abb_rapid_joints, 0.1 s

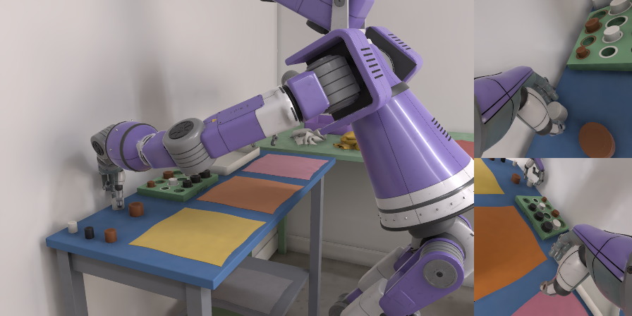R joints 65 76 -45 130 66 -57 20, 433 -222 123, 0 0 -100, 84 54 0, 50, tips 15 14 124, 23 79 125, 6 79 125, -10 40 66. L joints 88 31 -57 52 79 -54 -32, 677 213 29, 0 0 -100, -77 63 0, 41, tips 15 -19 125, 24 -74 125, 6 -75 125, -10 -41 66. Torso joints 413. Base. Camera -226 1071 484, 49 -83 -27, -86 -50 -2
T_ROB_R: MoveAbsJ [65.3,76.1,-44.8,130.3,65.6,-56.9,19.7], vmax, fine, tool0;
T_ROB_R: g_MoveTo 49.5;
T_ROB_R: Set_thumb [14.9,14.5,124.0];
T_ROB_R: Set_index [23.3,79.2,125.1];
T_ROB_R: Set_middle [6.5,78.9,125.0];
T_ROB_R: Set_ring [-9.8,40.1,66.3];
T_ROB_L: MoveAbsJ [88.4,31.3,-56.5,51.5,79.3,-54.4,-32.2], vmax, fine, tool0;
T_ROB_L: g_MoveTo 40.9;
T_ROB_L: Set_thumb [15.0,-18.7,124.6];
T_ROB_L: Set_index [24.1,-74.2,125.4];
T_ROB_L: Set_middle [6.4,-74.9,125.1];
T_ROB_L: Set_ring [-9.9,-40.6,65.8];
Set_torso [412.6];
Set_base [0.0,0.0,0.0];

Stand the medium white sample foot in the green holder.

T_ROB_R: g_MoveTo 49.8;
T_ROB_R: Set_thumb [15.0,14.3,124.0];
T_ROB_R: Set_index [23.3,79.3,125.1];
T_ROB_R: Set_ring [-9.8,40.1,66.4];
T_ROB_L: g_MoveTo 33.0;
T_ROB_L: Set_thumb [15.0,-23.7,124.6];
T_ROB_L: Set_index [24.1,-69.2,125.4];
T_ROB_L: Set_middle [6.4,-69.9,125.1];
T_ROB_L: Set_ring [-10.0,-40.6,65.9];
Set_base [-0.1,0.0,0.0];
